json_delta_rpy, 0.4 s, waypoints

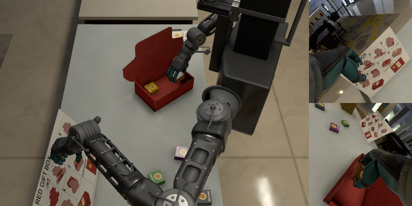R 318 -253 139, 11 -4 -99, 35 94 0, 53, tips 16 11 124, 21 80 125, 4 78 125, -13 77 121. L 467 442 342, -7 -1 -100, -99 -11 7, 35, tips 15 -22 124, 21 -71 125, 4 -72 125, -12 -73 122. Base. Camera -41 928 1416, 24 -59 -77, -92 -39 1

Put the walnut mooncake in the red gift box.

{"right": {"position": {"x": 75.1, "y": -56.5, "z": -26.3}, "rotation": {"roll": 0.0, "pitch": 0.0, "yaw": -7.7}, "grip": 0.40, "thumb": {"thumb_x": -0.1, "thumb_y": 16.1, "thumb_z": -1.9}, "index": {"index_x": -0.2, "index_y": -8.1, "index_z": -1.0}, "middle": {"middle_x": 0.3, "middle_y": -5.3, "middle_z": -1.0}, "ring": {"ring_x": 0.2, "ring_y": -1.9, "ring_z": -0.3}}, "left": {"position": {"x": 0.5, "y": 0.5, "z": 0.4}, "rotation": {"roll": 0.1, "pitch": 0.0, "yaw": 0.0}, "thumb": {"thumb_x": 0.0, "thumb_y": -0.1, "thumb_z": 0.0}, "index": {"index_x": 0.0, "index_y": -0.8, "index_z": 0.0}}, "base": {"forward": -0.1, "left": 0.0, "turn_left": 0.0}}
